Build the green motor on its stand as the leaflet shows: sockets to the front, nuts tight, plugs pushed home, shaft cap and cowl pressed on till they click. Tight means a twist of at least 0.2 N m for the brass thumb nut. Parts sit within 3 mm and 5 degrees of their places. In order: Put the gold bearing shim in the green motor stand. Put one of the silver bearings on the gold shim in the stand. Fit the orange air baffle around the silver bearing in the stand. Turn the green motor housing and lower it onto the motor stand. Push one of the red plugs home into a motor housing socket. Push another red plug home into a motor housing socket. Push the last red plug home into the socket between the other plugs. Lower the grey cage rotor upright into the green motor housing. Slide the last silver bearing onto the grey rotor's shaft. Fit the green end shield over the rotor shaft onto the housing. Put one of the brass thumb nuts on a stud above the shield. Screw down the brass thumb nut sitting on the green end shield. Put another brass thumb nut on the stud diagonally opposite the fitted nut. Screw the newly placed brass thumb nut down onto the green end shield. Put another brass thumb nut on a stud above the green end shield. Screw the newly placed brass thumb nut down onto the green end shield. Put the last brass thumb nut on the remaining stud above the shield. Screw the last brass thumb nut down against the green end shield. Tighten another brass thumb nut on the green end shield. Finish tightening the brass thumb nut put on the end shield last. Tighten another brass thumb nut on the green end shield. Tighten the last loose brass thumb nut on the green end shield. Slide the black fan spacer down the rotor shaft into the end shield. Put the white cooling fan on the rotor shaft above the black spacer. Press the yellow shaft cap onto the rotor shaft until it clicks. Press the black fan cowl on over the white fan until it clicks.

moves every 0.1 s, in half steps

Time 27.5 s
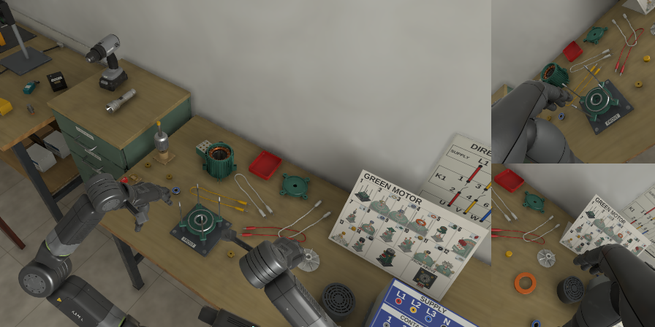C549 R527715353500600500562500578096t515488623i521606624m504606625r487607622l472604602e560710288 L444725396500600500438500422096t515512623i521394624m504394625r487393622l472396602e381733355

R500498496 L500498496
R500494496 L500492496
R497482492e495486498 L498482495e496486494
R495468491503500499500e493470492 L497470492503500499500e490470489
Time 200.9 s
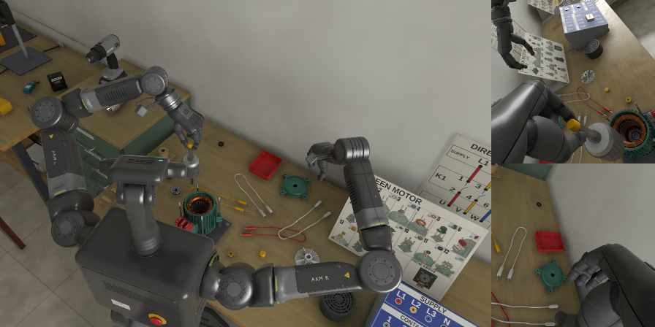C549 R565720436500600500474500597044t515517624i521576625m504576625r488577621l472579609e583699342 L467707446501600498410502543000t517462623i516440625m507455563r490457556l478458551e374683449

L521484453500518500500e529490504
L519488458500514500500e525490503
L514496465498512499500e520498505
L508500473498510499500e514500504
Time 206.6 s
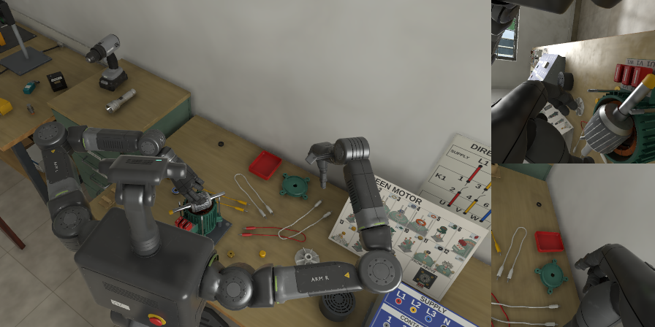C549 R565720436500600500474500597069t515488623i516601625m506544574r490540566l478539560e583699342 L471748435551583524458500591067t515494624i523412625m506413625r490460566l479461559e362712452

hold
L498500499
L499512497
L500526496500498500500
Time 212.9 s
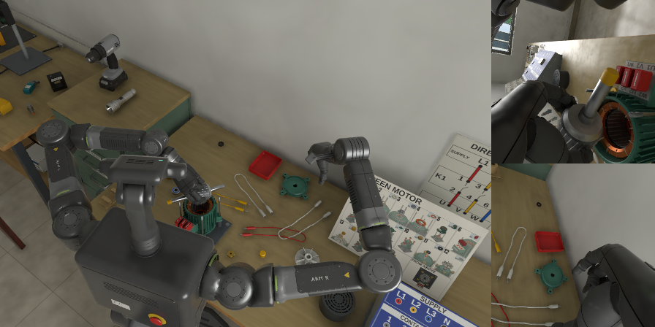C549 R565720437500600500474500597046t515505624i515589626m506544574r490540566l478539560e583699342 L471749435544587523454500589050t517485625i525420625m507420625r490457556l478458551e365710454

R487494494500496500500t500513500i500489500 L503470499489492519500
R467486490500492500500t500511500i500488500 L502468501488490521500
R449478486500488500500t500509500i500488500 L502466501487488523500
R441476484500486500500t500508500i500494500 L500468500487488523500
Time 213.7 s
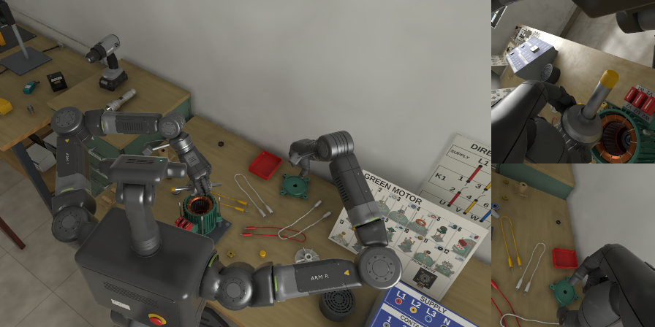C549 R548714432500600500459500591018t515523624i515569626m506544574r490540566l478539560e582695344 L472740435512599508442500581050t515485624i525420625m507419625r490457556l478458551e378699456

R441478484500484500500t500502500i500498500m501500500r500501500l501500500 L502472501484488521500e532480501
R441476484500484500500t500498501i499505501m500500501r500500501 L502472501484490521500e532482501
R439476484500484500500l500500501 L501472503484490521500e528486502
R441476484499486502500 L501472503485490519500e528490502
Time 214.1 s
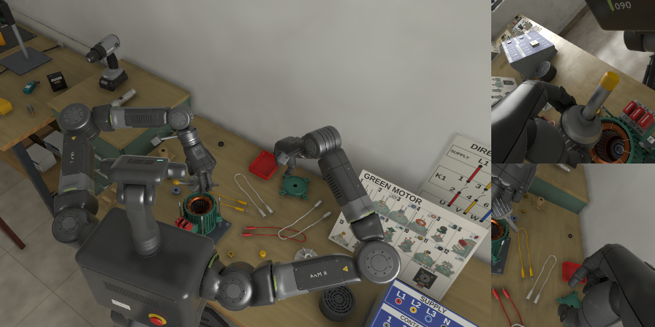C549 R536709429501600500448500586015t515526624i515568625m506544574r490540566l479539560e581692346 L472736435495600496436500576050t513485624i525420625m507419625r490457556l478458551e385696457

R439478485499486502500 L501476503483488519500e528492502
R439478485500484500500 L504478502482488520500e526492501
R440476486500484500500 L503476503482488520500e524490500
R441476484500484500500 L503478503481490518500e526494501
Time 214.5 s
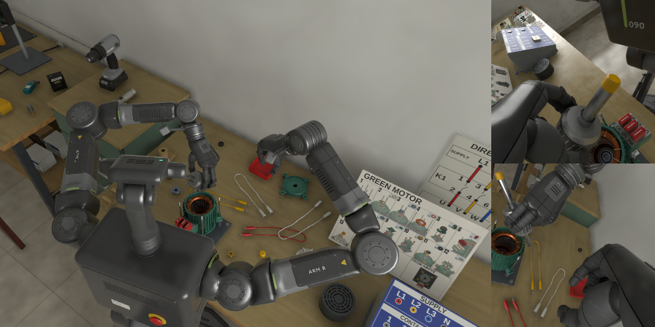C549 R524705427500600500439500579016t515525624i515569626m506544575r490540566l479539559e579688350 L473733436482597482429500571050t511485624i525421625m507419625r490457556l478458551e390695457

R439476484502484501500 L501480503481490518500t509451481e521506503
R441478484500484500500 L501482503481490518500e525520507
R441476484500484500500 L501480503480490520500e525526507
R441476484500486500500 L500482504479490517500e521528507
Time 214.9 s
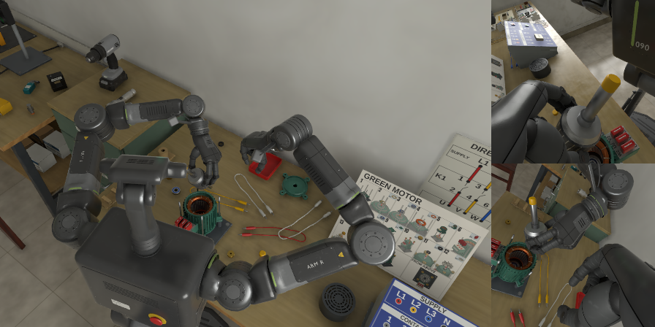C549 R512700424500600500430500572016t515525624i515569626m506544575r490540566l479539559e577683354 L473730436472590467424500565050t512485624i524421625m507419625r490457556l478458551e395698459

R439478484500486500500 L501488503479490517500e519530506
R439476484499484502500 L501488503479488517500t510451480e515526505
R441476484499484502500 L501486503479488517500e514528504
R448482485500486500500 L501490503477490516500
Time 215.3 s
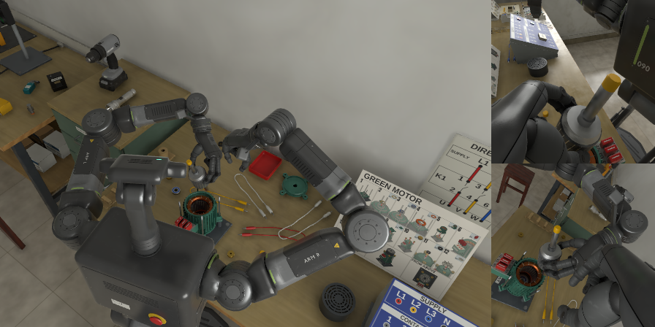C549 R500696420500600500423500564016t515525624i515569626m506544575r490540566l479539559e573678359 L473729436465579450419500558050t512485624i524421625m507419625r490457556l478458551e398705460

R461486489500490500500 L501492503478490514500
R478490495 L500492504481490513500e512532503
R493496497 L499494502483492512500t510450480e505536502
L500494500485494509500
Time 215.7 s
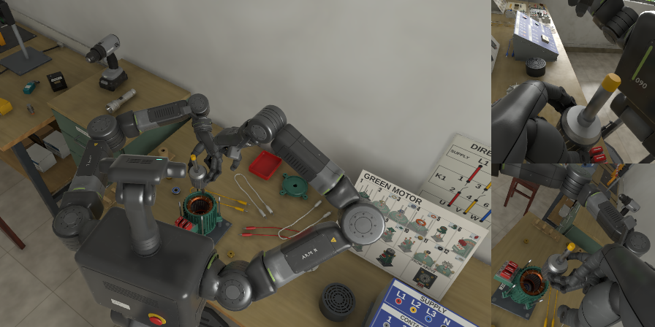C549 R495695419500600500420500560016t515525624i515569626m506544575r490540566l479539559e571676362 L473728437461567437415500553050t512485624i524421625m506419625r490457556l478458551e400712461

L500494500488494508500
L500492500490496507500
L498492499494498504500t511450480
hold
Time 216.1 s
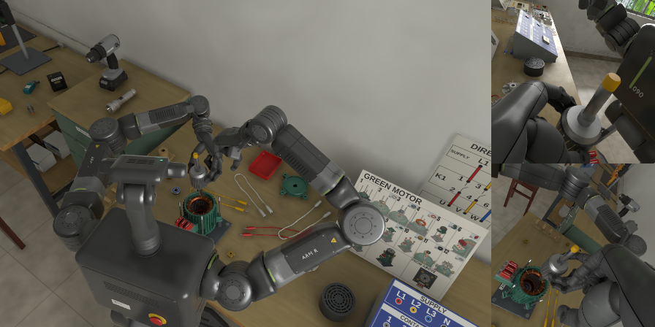C549 R495695419500600500420500560016t515525624i515569626m506544575r490540566l479539559e571676362 L473728437460561431414500550050t513485624i524421625m506419625r490457556l478458551e400714461

hold
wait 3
L499494497
hold
hold
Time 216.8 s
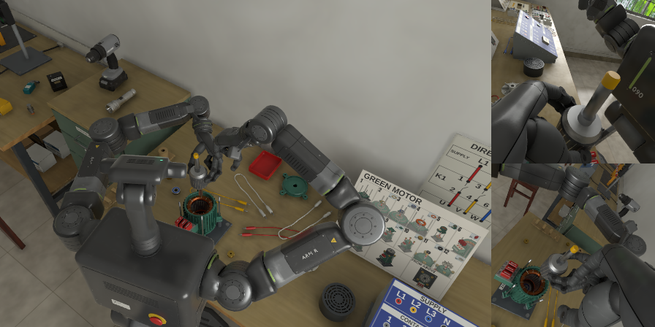C549 R495695419500600500420500560016t515525624i515569626m506544575r490540566l479539559e571676362 L473728436460561431414500550050t514485624i524421625m506420625r490457556l478458551e400714461

L498492499
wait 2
L498500499499500502500
R497500497 L499508497
R497506497 L497518497497500503500
R496514498 L497526497496500505500
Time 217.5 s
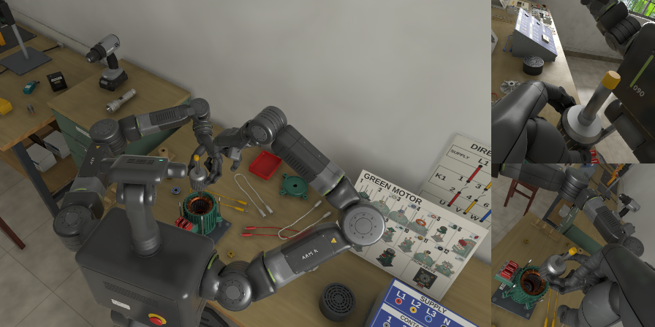C549 R495695419500600500420500560016t515525624i515569626m506544575r490540566l479539559e571677362 L473731436459559431414500550050t515485624i524420625m506420625r490457556l478458551e400716461

R496524498 L496532498
R494532499e506506496 L499534497498500504500t510450480i497528493
R486534507 L498534499
R474534514 L499534497
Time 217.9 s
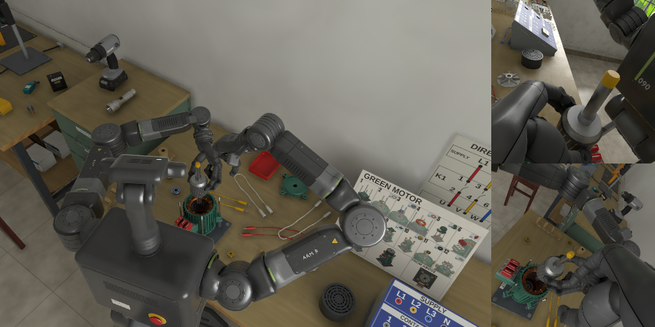C549 R494702420500600500420500560016t515525624i515569626m506544575r490540566l479539559e572678362 L473740436458557429414498550050t516485625i523420625m506420625r490457556l478458551e400720461

R465532519 L498534499
R461526524 L497534501
R460522526 L498532499
R461520524 L498532499
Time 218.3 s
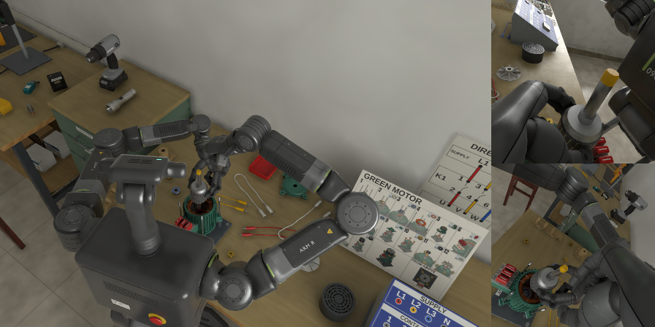C549 R487708425500600499420501560016t515525624i515569626m506544575r490540566l479539559e569677369 L473748436458557429414498550050t517485625i523420625m506420625r490457556l478458551e400725460

R461520524 L499524497
R461522524e476488533 L499516497
R461522524 L499506497
R461522522
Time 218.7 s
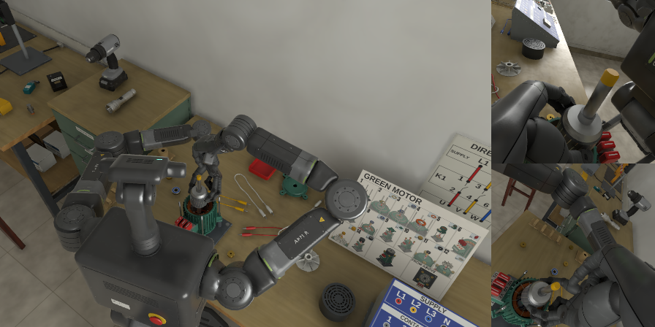C549 R479713431500600499420501560016t515525624i515569626m506544575r490540566l479539559e564675376 L473754436458557429414498550050t517485625i523420625m506420625r490457556l478458551e400728460

R465524519
R472524518
R480522511502500501500 Lt507450480m500524493
R489518504
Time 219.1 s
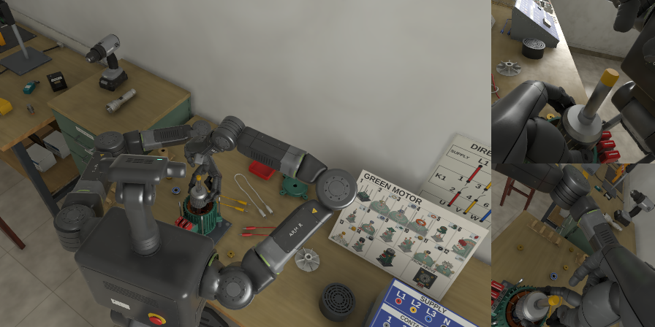C549 R473718435500600500420500560016t515525624i515569626m506544575r490540566l479539559e560675382 L473754436458557430414498550050t517485625i523420625m506420625r490457556l478458551e400728460

R494510499
hold
L500492500
hold
hold
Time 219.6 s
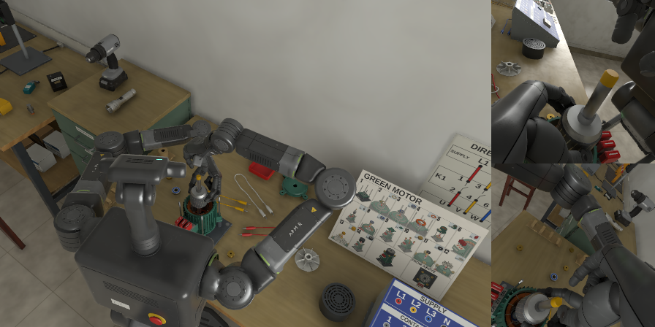C549 R472720435500600500420500560016t515525624i515569626m506544575r490540566l479539559e560675383 L473754436458557430414498550050t516485625i523420625m506420625r490457556l478458551e400728460

L500496500499500497500
L502500501500500496500
L502504501500500496500t507450480
L500502500
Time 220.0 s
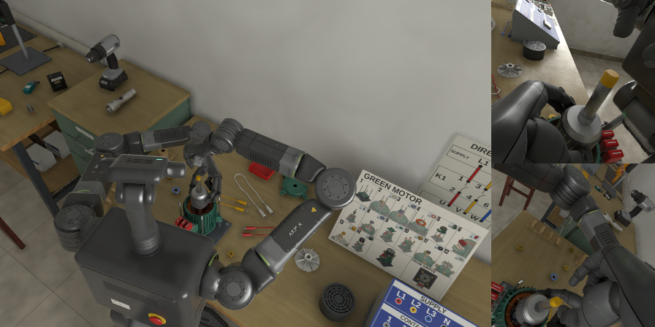C549 R472720435500600500420500560016t515525624i515569626m506544575r490540566l479539559e560675383 L473755436459558429414500550050t515485624i523420625m506420625r490457556l478458551e400729460

L500502500
L500502500
L501504498
L499504497
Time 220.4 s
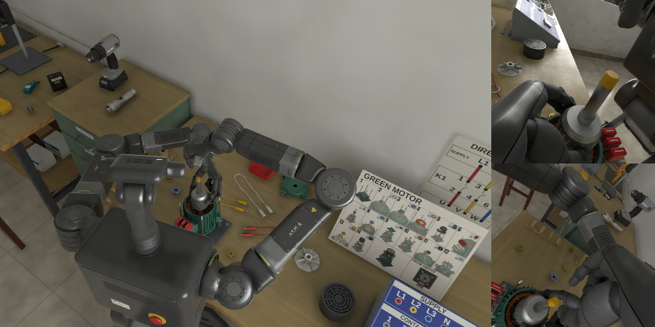C549 R472720435500600500420500560016t515525624i515569626m506544575r490540566l479539559e560675383 L473757436459558429414500550050t514485624i523420625m506420625r490457556l478458551e400730460

L499502497
L500502500
hold
hold
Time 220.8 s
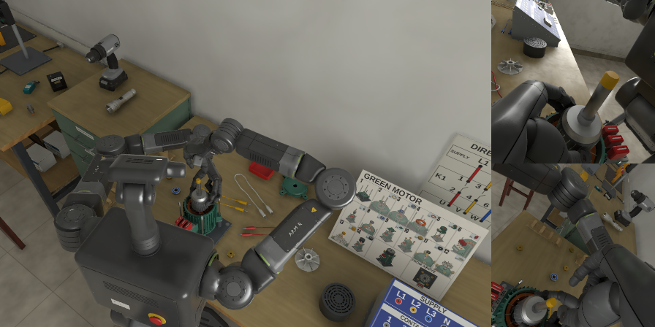C549 R472720435500600500420500560016t515525624i515569626m506544575r490540566l479539559e560675383 L473759436459558429414500550050t514485624i523421625m506420625r490457556l478458551e400731460

L499492497
hold
R499502497
R501516498
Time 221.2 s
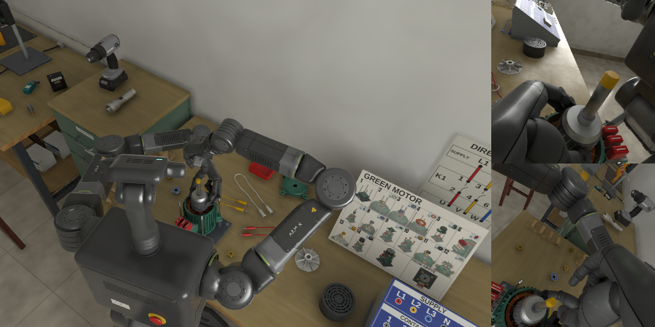C549 R472720435500600500420500560016t515525624i515569626m506544575r490540566l479539559e560675383 L473759436459558429414500550050t514485624i523421625m506420625r490457556l478458551e400731460

R502534501e503508503
R502542501
R500544500
R499544497
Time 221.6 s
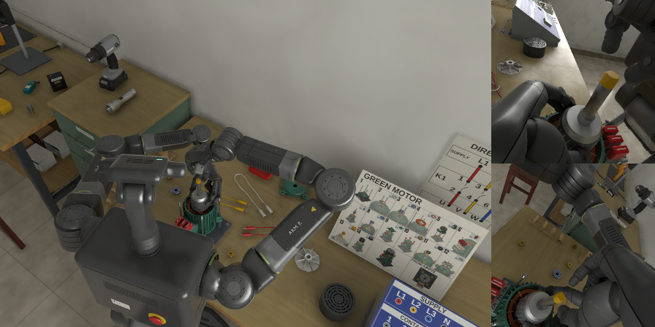C549 R473729436500600500420500560016t515525624i515569626m506544575r490540566l479539559e561677384 L473759436459558429414500550050t514485624i523421625m506420625r490457556l478458551e400731460

R499544497
R499540497
R499536497e499508506
R499520497 Le502494501
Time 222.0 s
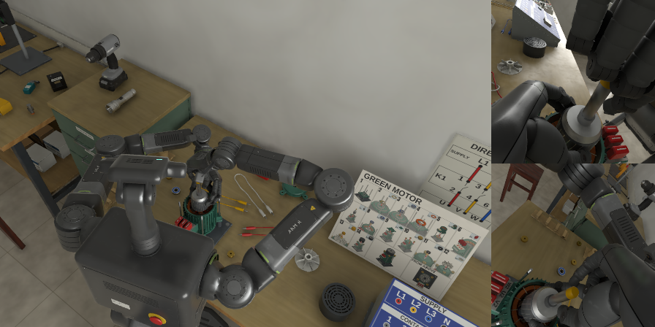C549 R473738436500600500420500560016t515525624i515569626m506544575r490540566l479539559e561680386 L473759436459558429414500550050t514485624i523421625m506420625r490457556l478458551e400732460

R500506496
hold
hold
hold
R497498497
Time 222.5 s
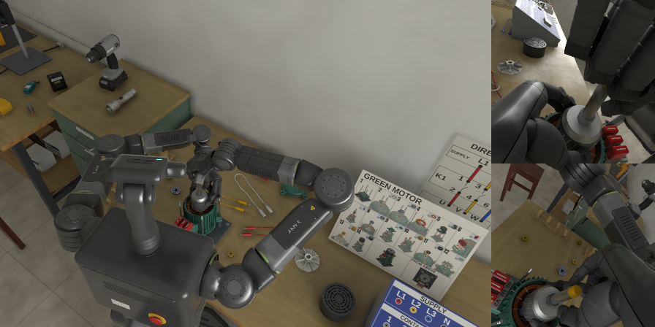C549 R473738436500600500420500560016t515525624i515569626m506544575r490540566l479539559e561680385 L473759436459558429414500550050t514485624i523421625m506420625r490457556l478458551e400731460

R498498495
hold
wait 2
Rt500506500i500495500
hold
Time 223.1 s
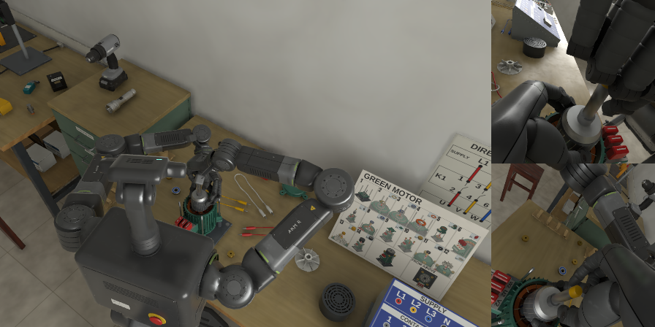C549 R473738435500600500420500560015t515526624i515568626m506544575r490540566l479539559e561680385 L473759436459558429414500550050t514485624i523421625m506420625r490457556l478458551e400731460

Rt500506500i500494500
Rt500505500i500494500
Rt500504500i501494500
Rt500504500i501494500
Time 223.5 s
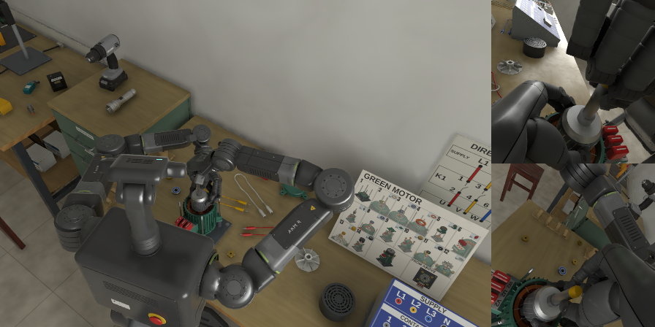C549 R473738435500600500420500560004t515533625i515561626m506544574r490540566l479539559e561680385 L473759436459558429414500550050t514485624i523420625m506420625r490457556l478458551e400731460

Rt500504500i500499500
Rt500508497i501490496m500500499r500500499
Rt503526489i505472487m500500497r500500497l500500498
Rt505540477i509459474
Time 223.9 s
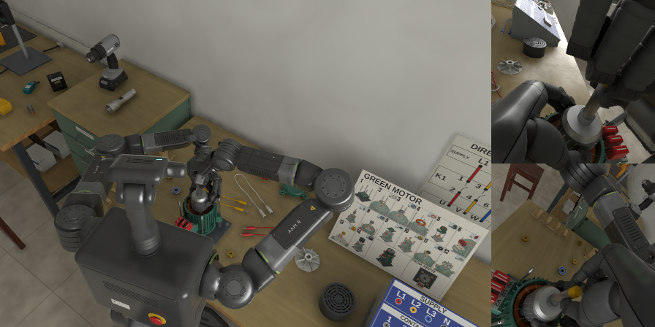C549 R473738435500600500420500560001t515535624i516559625m506544574r490540565l479539559e561680385 L473759436459558429414500550050t515485624i523420625m506420625r490457556l478458551e400731460

Rt506544472i510456470m500500497r500500497l501500497
Rm500500497r500500497
Rt506542474m500500497l501501498
Ri511455469m500500497r500500497l501501498
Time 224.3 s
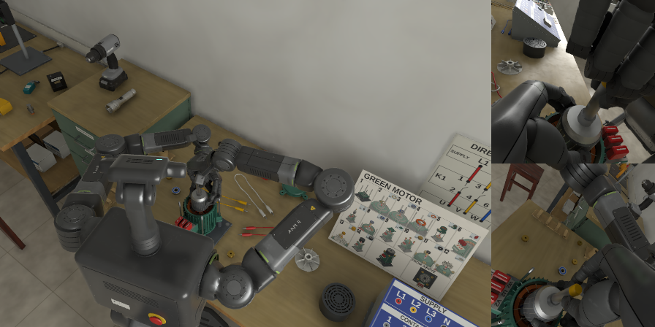C549 R473738435500600500420500560000t515538623i516560625m506544569r490540561l479540556e561680385 L473759436459558429414501550050t514485624i524421625m506420625r490457556l478458551e400731460

Rm500500497l500500498
Rm500500497r500501497l500500498
hold
Rm500500497r500501498l500501498 Lt510450480m499525492
hold
Rm500500497r500501498l500501498 L499498497t505472494i499514498m500513497
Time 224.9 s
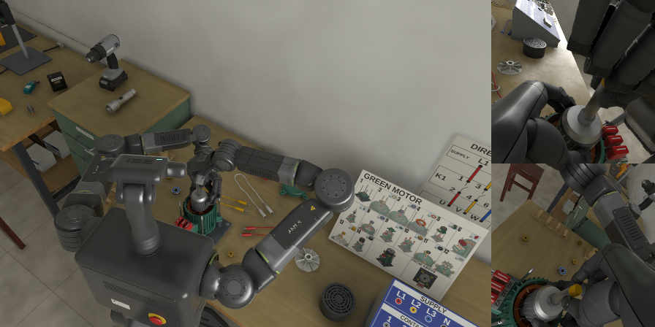C549 R473738435500600500420500560000t515538623i516560625m506544564r490541558l478541552e561680385 L473759436459558429414501550050t514485624i523421625m505420625r490457556l478458551e400731460

R498496499 Lt499500500i501500500m501500500
Lt500501500i500499500m501499500
Ri511454469m500501499r499501499l500501500 Lt500501500i500498500m501498500
Lt501501500i500498500m500498500
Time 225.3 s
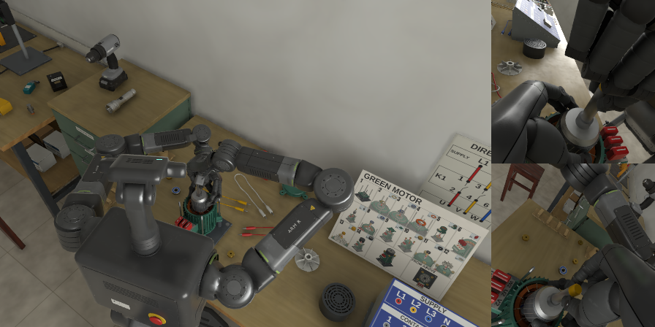C549 R473739435500600500420500560000t515538623i516560625m506545563r490542556l478542551e561680386 L473759436459558429414501550056t514488625i524418625m506417626r490457556l478458551e400731460

Lt500501500i500498500m500498500
Lt501508499i500493500m500492500r500502504l500501503
Lt501511500i500488500m500488500
Lt501508500i500491500m500491500r500502507l501502506
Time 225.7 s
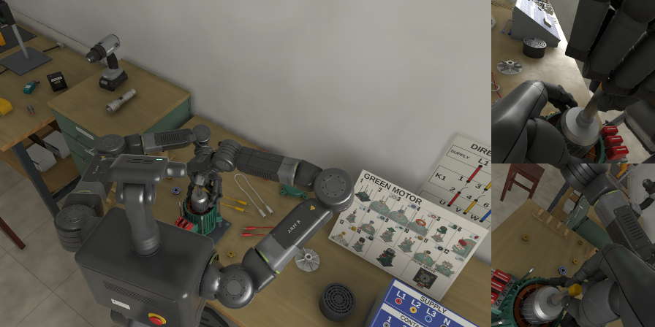C549 R473739435500600500420500560000t515538623i516560625m506545562r490542556l478542551e561680386 L473759436459558429414500550074t514497624i524409626m506407626r490459559l478459554e400731460

Lt501503500i500497500m500498500
Li500502500m500503500l500500503
R499490497 Lt500499500i500503500r500500502l500500502
Lr500500502l500500502
hold
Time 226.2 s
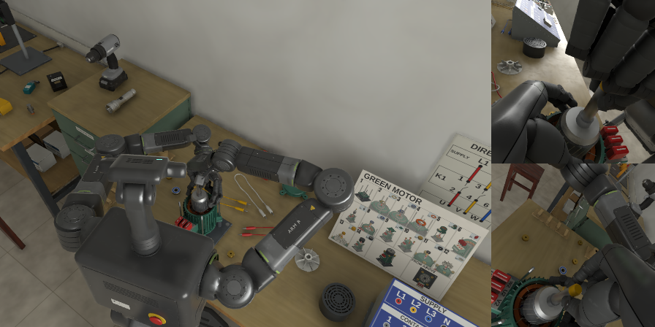C549 R473739436500600500420500560000t515538623i516560625m506545562r490542556l478542551e561680386 L473759436459558429414500550073t515497624i524410626m506409626r490459565l478461559e400731460

Lr500500502
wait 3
L503492503
L509480513
L516468523
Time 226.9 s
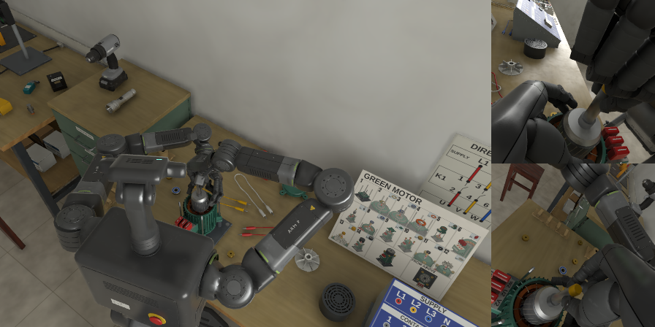C549 R473739436500600500420500560000t515538623i516560625m506545562r490542556l478542551e561680386 L474757437459558429414501550073t515497624i524410626m506409626r490459566l478461559e401730460

L519460531
L518456537
L515456540e536470499
L509460544e537472497
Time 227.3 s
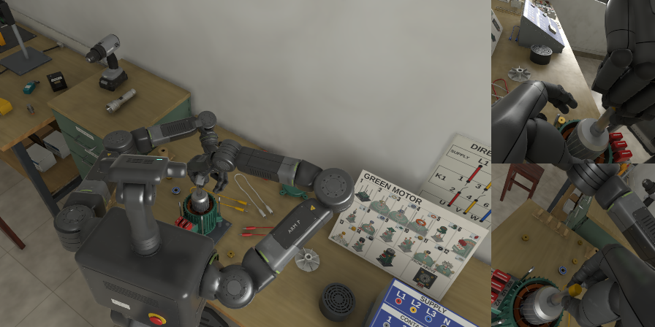C549 R473739436500600500420500560000t515538623i516560625m506545562r490542556l478542551e561680386 L478749445459558429413501550073t515497624i524410626m506409626r490459566l478461559e408725460

Rt507540476r500501500 L503464547e537474495
L496470547
L492478542
L491486529
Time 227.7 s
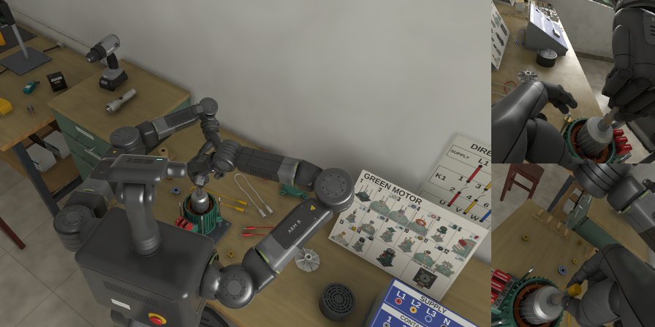C549 R473739435500600500420500560000t516538623i516560625m506545562r490543556l478542551e561680386 L478743455459558429413501550073t515497624i524410626m506409626r490459566l478461559e415721459

L494492513
hold
hold
R499488497
